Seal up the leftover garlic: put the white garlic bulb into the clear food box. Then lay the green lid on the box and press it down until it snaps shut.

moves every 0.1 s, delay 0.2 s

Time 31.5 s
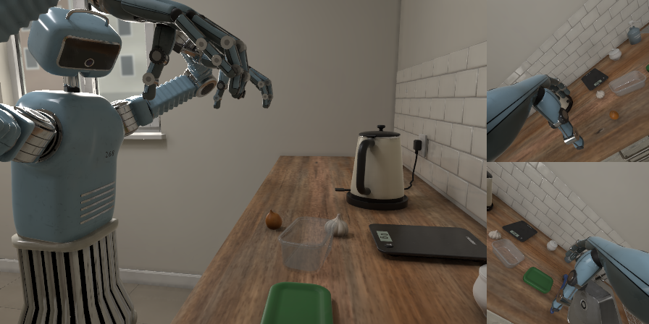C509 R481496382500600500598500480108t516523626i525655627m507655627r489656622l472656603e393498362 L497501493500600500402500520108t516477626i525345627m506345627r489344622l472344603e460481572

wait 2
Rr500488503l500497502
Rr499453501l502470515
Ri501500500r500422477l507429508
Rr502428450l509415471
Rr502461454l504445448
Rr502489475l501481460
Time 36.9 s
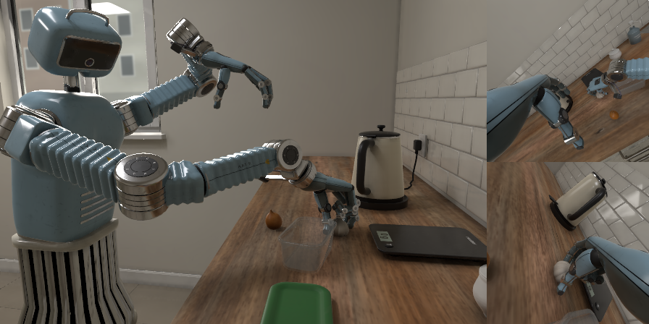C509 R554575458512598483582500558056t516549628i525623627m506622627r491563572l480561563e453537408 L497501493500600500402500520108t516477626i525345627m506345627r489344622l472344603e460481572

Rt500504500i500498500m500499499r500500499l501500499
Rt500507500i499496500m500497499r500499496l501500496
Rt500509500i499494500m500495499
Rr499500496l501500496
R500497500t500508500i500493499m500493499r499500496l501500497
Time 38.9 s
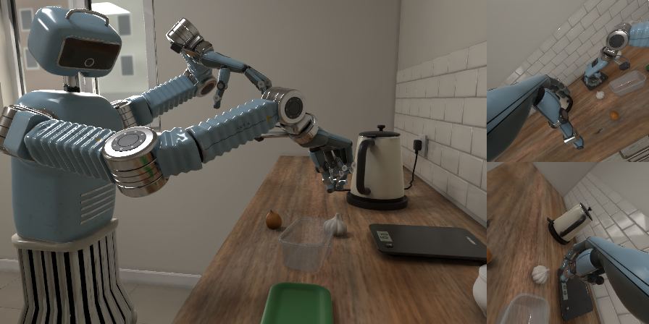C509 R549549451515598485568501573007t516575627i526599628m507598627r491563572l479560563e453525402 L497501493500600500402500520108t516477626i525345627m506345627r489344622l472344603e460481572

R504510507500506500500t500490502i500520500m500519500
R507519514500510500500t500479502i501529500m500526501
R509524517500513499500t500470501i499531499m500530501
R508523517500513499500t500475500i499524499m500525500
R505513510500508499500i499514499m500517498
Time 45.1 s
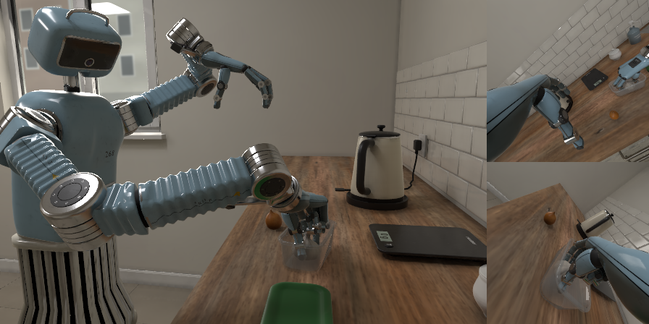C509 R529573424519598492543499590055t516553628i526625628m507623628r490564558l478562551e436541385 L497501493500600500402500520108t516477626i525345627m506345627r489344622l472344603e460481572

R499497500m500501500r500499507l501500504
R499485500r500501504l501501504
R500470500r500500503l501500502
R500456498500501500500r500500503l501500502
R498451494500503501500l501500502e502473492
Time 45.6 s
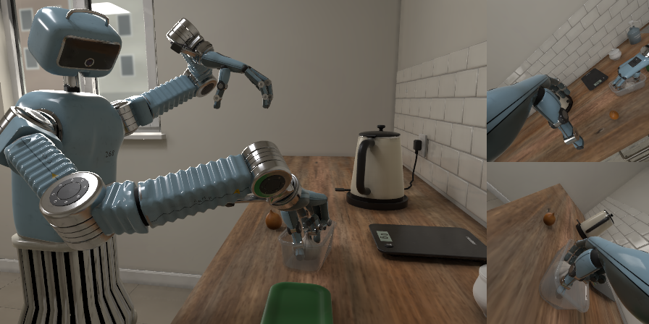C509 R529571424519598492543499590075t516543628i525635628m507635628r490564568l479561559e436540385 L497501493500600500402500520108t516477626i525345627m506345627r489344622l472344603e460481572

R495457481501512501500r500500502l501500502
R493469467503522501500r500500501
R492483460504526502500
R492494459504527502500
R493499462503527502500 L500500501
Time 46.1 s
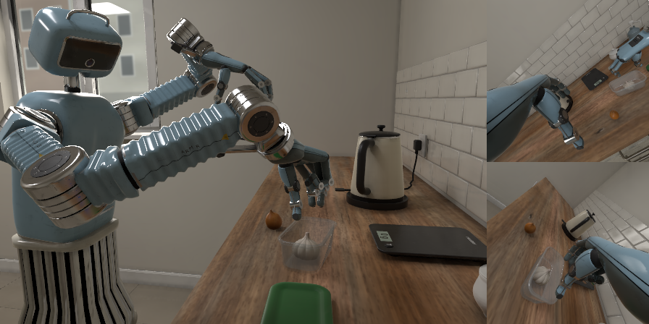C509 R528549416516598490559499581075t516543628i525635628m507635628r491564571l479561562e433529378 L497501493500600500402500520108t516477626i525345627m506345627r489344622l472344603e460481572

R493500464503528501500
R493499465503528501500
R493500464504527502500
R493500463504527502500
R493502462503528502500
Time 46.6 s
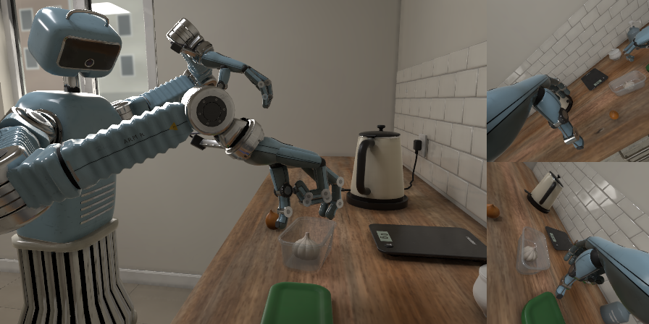C509 R523548395508599490592497540075t516543628i525635628m507635628r491564571l479561562e418527368 L497501493500600500402500520108t516477626i525345627m506345627r489344622l472344603e460481573

R492511461503527502500
R493522464503525502500
R495530476502518501500
R498531490500510501500
R499521498
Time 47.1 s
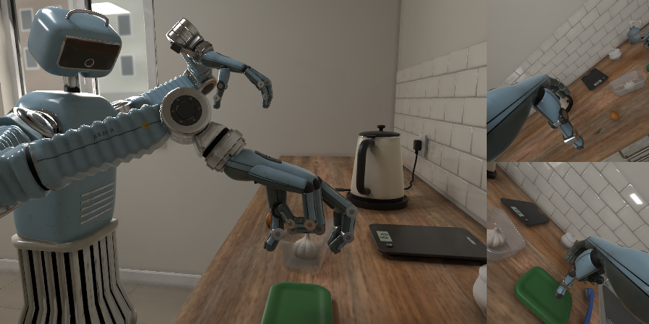C509 R519552375500600496600499491075t516543628i525635628m507635628r491564571l479561562e410526364 L497501493500600500402500520108t516477626i525345627m506345627r489344622l472344603e460481573

R500507500500501500500
hold
hold
R500509501t500493499i500507500m500507500
R499518501499501500500t500487500i500517499m500519499
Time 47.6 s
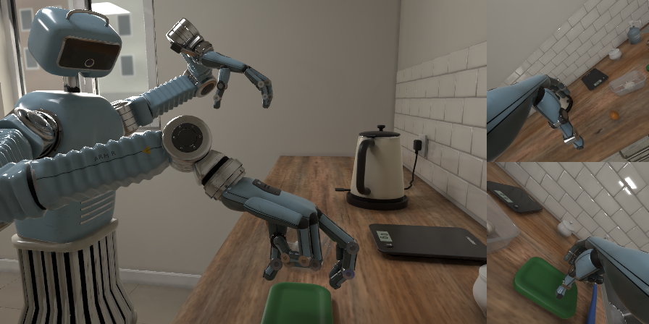C509 R519561372500600496598500481075t516543628i525635628m507635628r491564571l479561562e409530365 L497501493500600500402500520108t516477626i525345627m506345627r489344622l472344603e460481573

R499524500t500484499i500516499
R500526500t500490499i500510499m500510499
R499524500t500492499e497507501
R499519501t500496499i500501500
R499510500
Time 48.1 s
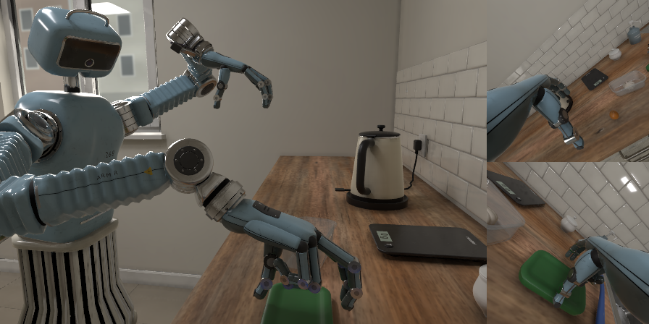C509 R519571372499600496598500481108t516528627i525653627m507653627r491564571l479561562e408534365 L497501493500600500402500520108t516477626i525345627m506345627r489344622l472344603e460481572

R500504500t500499499
hold
hold
Ri500497501m500495501
Ri501495502
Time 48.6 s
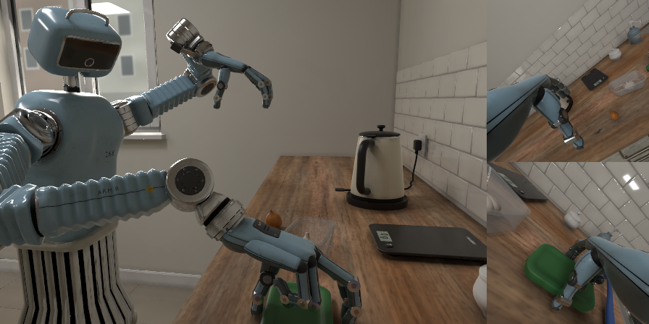C509 R519576372499600496598500481108t516524626i526654627m507654627r491564571l479561562e408536366 L497501493500600500402500520108t516477626i525345627m506345627r489344622l472344603e460481573

Ri502495502m501495501
Ri502495502m501495501
Ri502495502m500495501
Ri501495502m500495501
Ri500495501m500495501
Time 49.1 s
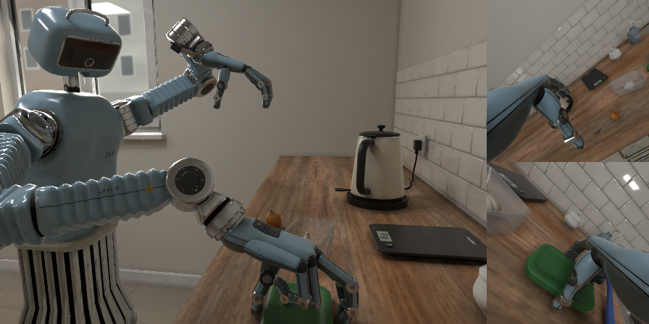C509 R519576372499600496598500481105t516524626i528647630m508646629r491564571l479561562e408536366 L497501493500600500402500520108t516477626i525345627m506345627r489344622l472344603e460481573

Ri500495501m500495500
Ri500495501m500495500
Ri499495501m500495500
Rm500495500
Ri499497501m500495500
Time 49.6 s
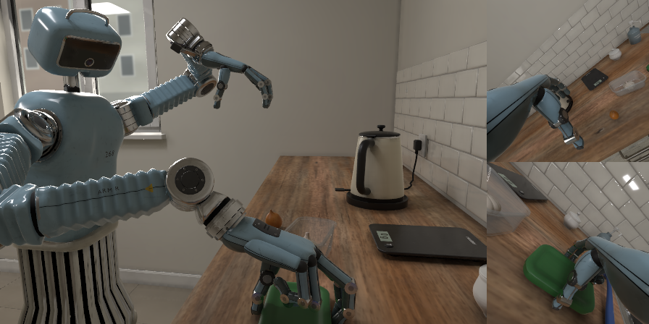C509 R519576372500600496598499481099t516524626i528641631m507639629r491564571l479561562e408536366 L497501493500600500402500520108t516477626i525345627m506345627r489344622l472344603e460481573

hold
hold
R499499500i500498500
R499490500
R500477501
R501460502500501500500i500499500
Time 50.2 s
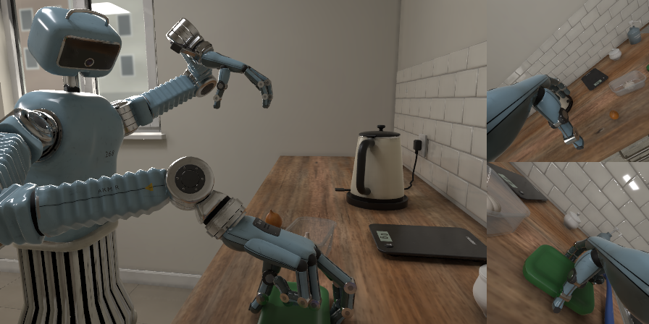C509 R519575372499600496598500481098t516522626i527637632m507636629r491564571l479561562e408535365 L497501493500600500402500520108t516477626i525345627m506345627r489344622l472344603e460481573

R501450504501502501500
R505450516502504501500
R510459531503506501500
R516474544503507502500
R518488552503508503500
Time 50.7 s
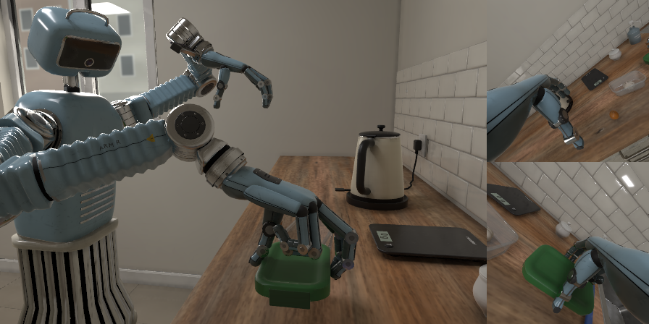C509 R519555375499600497597501477098t516522626i527637632m507636629r491564571l479561562e412527365 L497501493500600500402500520108t516477626i525345627m506345627r489344622l472344603e460481572

R519497555504508502500 L500500500
R518499556504508502500
R518500555503507502500e539498533
R517501553503506501500
R514506543502504500500
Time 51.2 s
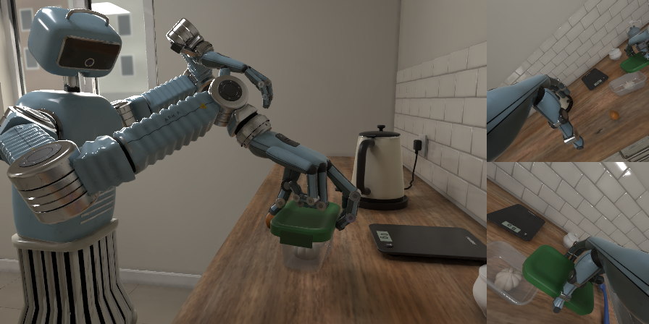C509 R529548403495600505593507463098t516522626i527637632m508636629r491564571l479561562e434527378 L497501493500600500402500519108t516477626i525345627m506345627r489344622l472344603e460481572

R509509530501502500500
R504507515
hold
R500500500
hold
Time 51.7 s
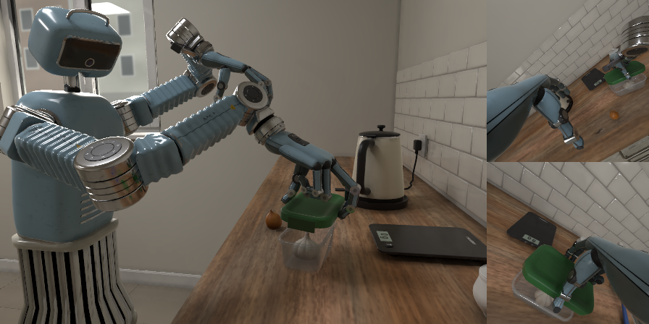C509 R535551423494599508590509457098t516522626i527637632m508636629r491564571l479561562e446528392 L497501493500600500402500520108t516477626i525345627m506345627r489344622l472344603e460481572

R499501500
R497508501501499500500
R495515502
R495518502501499500500
R496518501
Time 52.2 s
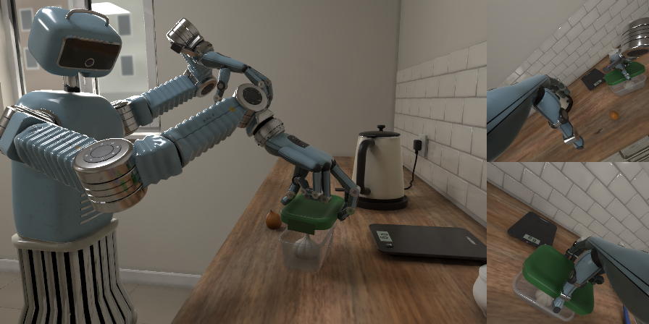C509 R535553423494599509590509458098t516522626i527637632m508636629r491564571l479561562e446529391 L497501493500600500402500520108t516477626i525345627m506345627r489344622l472344603e460481572

R498514501
R499510501
R499505503
R498502504
R498500505
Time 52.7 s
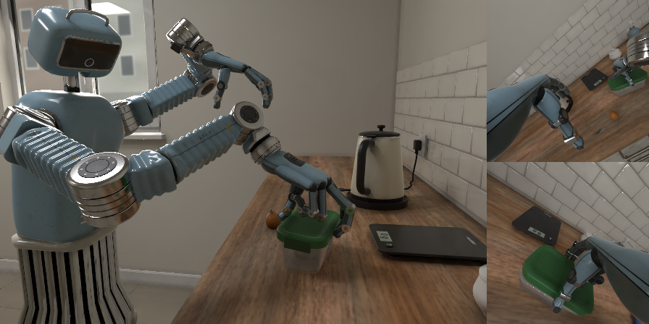C509 R533561424494599509590510458098t516522626i527637632m508636629r491564571l479561562e444534390 L497501493500600500402500520108t516477626i525345627m506345627r489344622l472344603e460481572

R498500505
R498502504498500499500
R498503503496500498500
R498504502495500497500
R499503501496500497500
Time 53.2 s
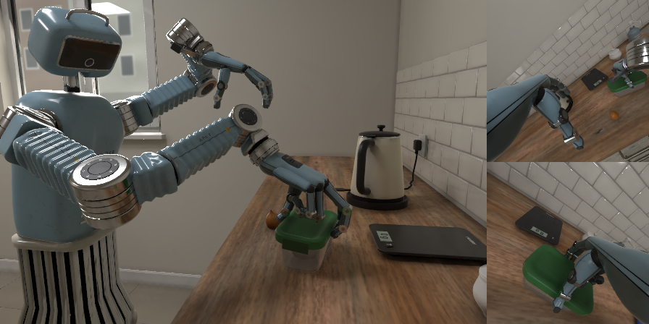C509 R532562426494599508591509458098t516522626i527637632m508636629r491564571l479561562e444535391 L497501493500600500402500520108t516477626i525345627m506345627r489344622l472344603e460481572

R499502501498500498500
hold
hold
hold
hold
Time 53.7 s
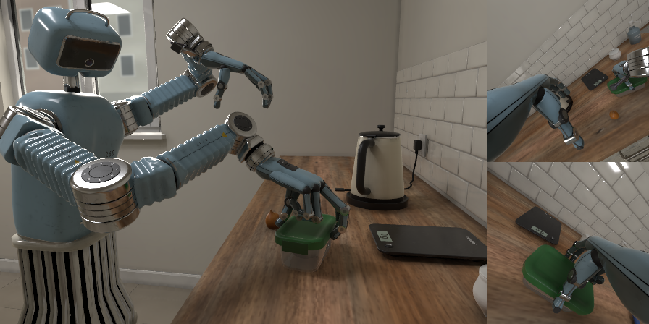C509 R532564426498600503591503458098t516522626i527637632m508636629r491564571l479561562e443536391 L497501493500600500402500520108t516477626i525345627m506345627r489344622l472344603e460481572

Rt500502501i500499500m500498500
Rt500501500i500499500m500499500
Rt500499501i500501500m500501500
R499498500t501500499i500504500m500504500
R498489500t500495498i500507500m500507500
R497480502499500500500t500495498i499511498m500516499e503487499
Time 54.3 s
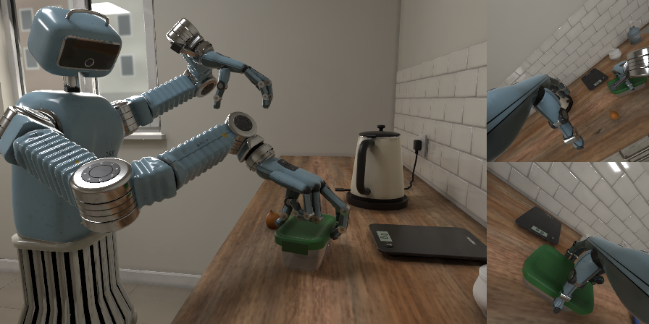C509 R532564426498600503591503458099t516521626i527637632m508637629r491564571l479561562e443536391 L497501493500600500402500520108t516477626i525345627m506345627r489344622l472344603e460481572

R486480509499501499500t500501501i499510497
R474485516499501499500t500505502i499507497
R468493519499501499500i499504498m499502499
R468499519t500503500
R477508514499500500500i500502499
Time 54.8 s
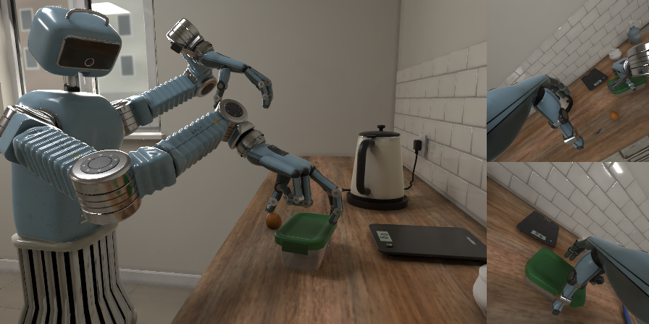C509 R528557429500600502590501457108t516519625i527650630m508653628r491564571l479561562e444533390 L497501493500600500402500520108t516477626i525345627m506345627r489344622l472344603e460481572

R489514508t500501500i500501499
R496511504
hold
hold
hold
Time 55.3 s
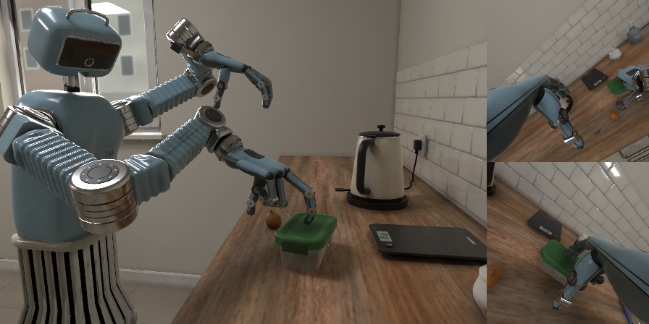C509 R517559436501600500590499457108t516524626i526653628m507654628r491564571l479561562e443537391 L497501493500600500402500520108t516477626i525345627m506345627r489344622l472344603e460481572

hold
R500502500
R500504500
R499506499
R499506499
R499507500
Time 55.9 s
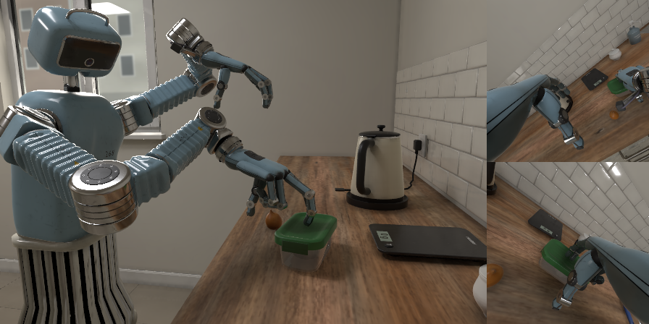C509 R517560436501600500590500457108t516524626i526654627m507654628r491564571l479561562e443537391 L497501493500600500402500520108t516477626i525345627m506345627r489344622l472344603e460481572

R500509500
R500510499
R500512499
R500513499e499501499
R499515499
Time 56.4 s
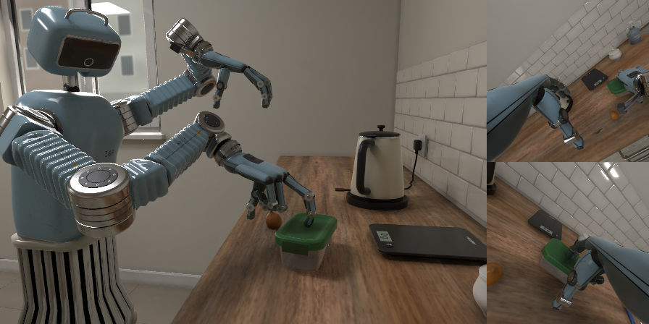C509 R517562436503600499590497457108t516524626i526654627m507655626r491564571l479561562e442538391 L497501493500600500402500520108t516477626i525345627m506345627r489344622l472344603e460481572

R500516499
R502501499500500500500m501499503 L502501499
hold
hold
hold
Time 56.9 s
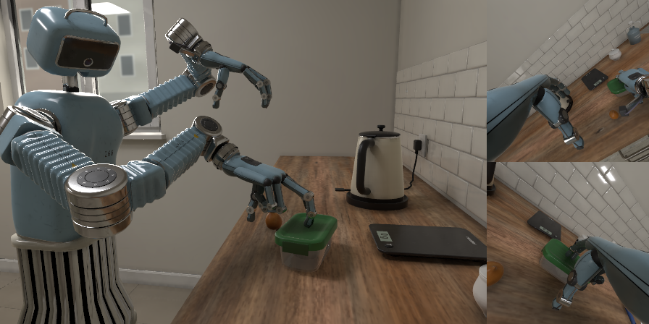C509 R517562436507600497590493457108t516524626i526654627m507654627r491564571l479561562e442538390 L496501493500600500402500520108t516477626i525345627m506345627r489344622l472344603e460481572

hold
R500502500501500502500m499499500
R500501500
R499489500
R499474500
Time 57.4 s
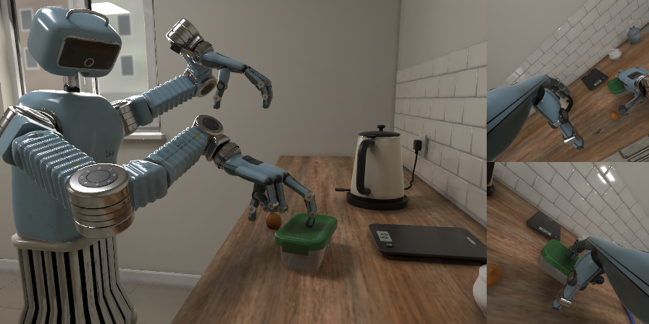C509 R517562436506600498590494457108t516524626i526654627m507654628r491564571l479561562e442538390 L497501493500600500402500520108t516477626i525345627m506345627r489344622l472344603e460481572

R499459500
R500452501
R500453501m500500499e510468503
R500458501e506462499
R500468499e502464497
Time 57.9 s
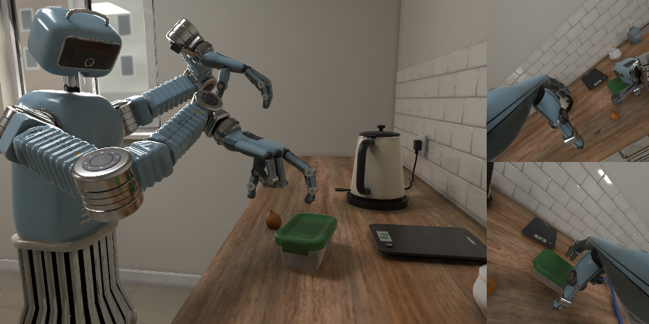C509 R517546436505600499590495457108t516524626i526654627m506654628r491564571l479561562e445530391 L497501493500600500402500520108t516477626i525345627m506345627r489344622l472344603e460481572

R499478499e500472497
R499489500e499485497
R500496500
hold
hold
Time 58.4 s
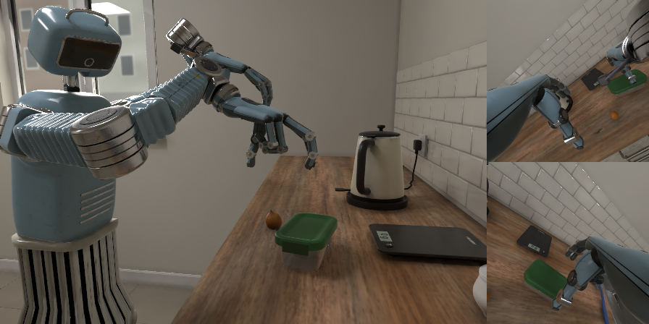C509 R517531436505600499590495457108t516524626i526654627m506654627r491564571l479561562e447514390 L497502493500600500402500520108t516477626i525345627m506345627r489344622l472344603e460481573

hold
hold
hold
hold
hold
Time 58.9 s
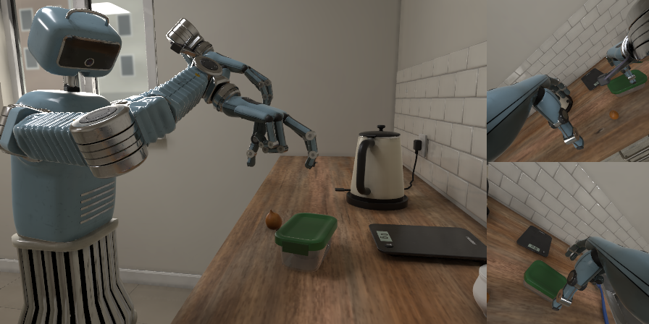C509 R517531436505600499590495457108t516524626i526654627m506654627r491564571l479561562e447514390 L497502493500600500402500520108t516477626i525345627m506345627r489344622l472344603e460481573

hold
hold
hold
hold
hold
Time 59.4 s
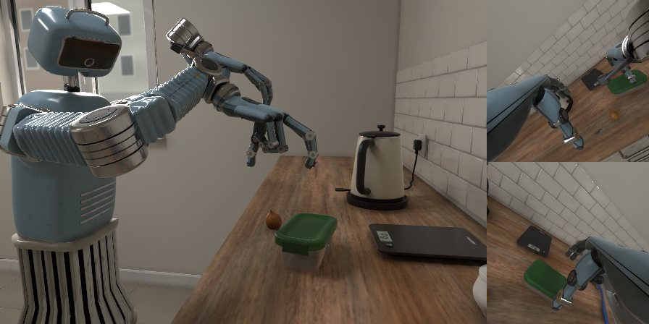C509 R517531436505600499590495457108t516524626i526654627m506654627r491564571l479561562e447514390 L497502493500600500402500520108t516477626i525345627m506345627r489344622l472344603e460481573

done
